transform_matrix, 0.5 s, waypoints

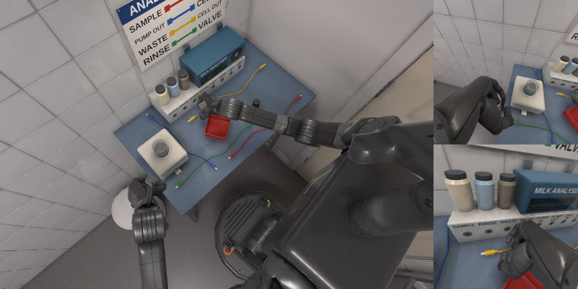R 563 -129 39, 29 39 -87, 81 -59 0, 10, tips 17 29 106, 18 64 107, 6 44 75, -10 40 66, -22 39 60. L 421 206 198, 12 -59 -80, -89 -42 17, 9, tips 17 -30 106, 18 -64 108, 6 -44 75, -10 -40 67, -22 -39 60. Base. Camera 160 215 958, 25 -28 -93, -74 -67 1
right matrix: 0.514 0.808 0.289 0.563 0.705 -0.589 0.395 -0.129 0.489 0.001 -0.872 0.039; gripper: 0.010; thumb: 0.017 0.029 0.106; index: 0.018 0.064 0.107; middle: 0.006 0.044 0.075; ring: -0.010 0.040 0.066; little: -0.022 0.039 0.060
left matrix: 0.436 -0.892 0.121 0.421 -0.689 -0.418 -0.592 0.206 0.579 0.175 -0.797 0.198; gripper: 0.009; thumb: 0.017 -0.030 0.106; index: 0.018 -0.064 0.108; middle: 0.006 -0.044 0.075; ring: -0.010 -0.040 0.067; little: -0.022 -0.039 0.060
base: 0.000 0.000 0.000

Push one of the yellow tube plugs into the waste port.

right matrix: 0.514 0.807 0.291 0.567 0.706 -0.590 0.392 -0.124 0.488 0.004 -0.873 0.026; middle: 0.006 0.044 0.074; ring: -0.011 0.040 0.066; little: -0.021 0.039 0.060
left matrix: 0.435 -0.892 0.122 0.420 -0.689 -0.417 -0.593 0.206 0.580 0.174 -0.796 0.198; thumb: 0.017 -0.029 0.107; index: 0.017 -0.064 0.108; ring: -0.010 -0.041 0.066; little: -0.021 -0.039 0.059
